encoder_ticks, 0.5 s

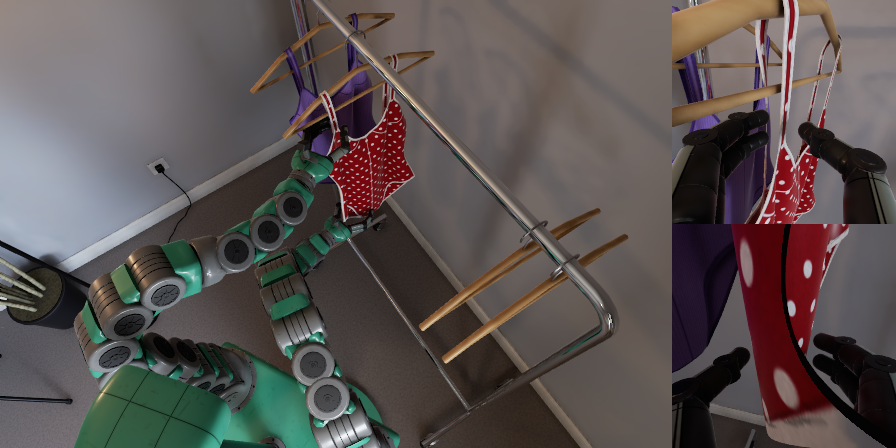R joints -50 22 0 24 71 -26 71, 718 113 831, 95 -30 -10, -30 -95 3, 61, tips 0 -42 145, 12 36 147, -12 36 147. L joints -23 -4 5 32 46 -13 43, 650 115 1334, 100 3 -4, 3 -100 4, 28, tips 0 23 146, 12 -22 147, -12 -22 147. Camera 91 -286 2202, 35 29 -89, 46 -88 -11
1474,2295,2047,2325,2856,1753,2861,61,0,-42,145,12,36,147,-12,36,147,1785,2005,2110,2414,2566,1900,2543,28,0,23,146,12,-22,147,-12,-22,147

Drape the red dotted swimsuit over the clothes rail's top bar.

1474,2295,2046,2325,2856,1753,2861,44,0,-33,145,12,27,147,-12,27,147,1785,2005,2111,2414,2564,1899,2543,10,0,13,146,12,-13,147,-12,-13,147
